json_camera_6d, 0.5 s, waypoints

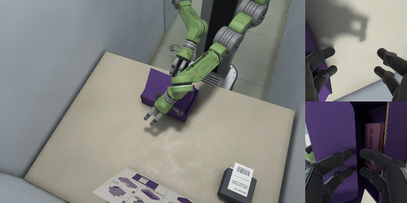R 109 -116 1125, -41 91 10, 30 4 95, 12, tips 18 -14 147, 18 14 147, -18 14 147, -18 -14 147. L 5 63 1088, -43 51 74, -49 55 -67, 71, tips 18 43 147, 18 -44 147, -18 -43 147, -18 42 147. Base. Camera 1080, -7 -46 -88
{"right": {"position": [0.109, -0.116, 1.125], "rotation": [-0.858, -0.423, 0.291, 0.305, 0.037, 0.952], "gripper": 0.012, "thumb": [0.018, -0.014, 0.147], "index": [0.018, 0.014, 0.147], "middle": [-0.018, 0.014, 0.147], "ring": [-0.018, -0.014, 0.147]}, "left": {"position": [0.005, 0.063, 1.088], "rotation": [0.756, 0.654, -0.012, -0.490, 0.555, -0.673], "gripper": 0.071, "thumb": [0.018, 0.043, 0.147], "index": [0.018, -0.044, 0.147], "middle": [-0.018, -0.043, 0.147], "ring": [-0.018, 0.042, 0.147]}, "base": [0.000, 0.000, 0.000]}

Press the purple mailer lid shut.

{"right": {"position": [0.108, -0.116, 1.125], "rotation": [-0.858, -0.424, 0.291, 0.307, 0.033, 0.951], "gripper": 0.014, "thumb": [0.018, -0.015, 0.147], "index": [0.018, 0.014, 0.146], "middle": [-0.018, 0.014, 0.147], "ring": [-0.018, -0.017, 0.148]}, "left": {"position": [0.023, 0.017, 1.067], "rotation": [0.783, 0.622, -0.026, -0.482, 0.579, -0.658], "gripper": 0.075, "thumb": [0.018, 0.043, 0.147], "index": [0.018, -0.048, 0.146], "middle": [-0.018, -0.043, 0.147], "ring": [-0.018, 0.043, 0.147]}, "base": [0.000, 0.000, 0.000]}
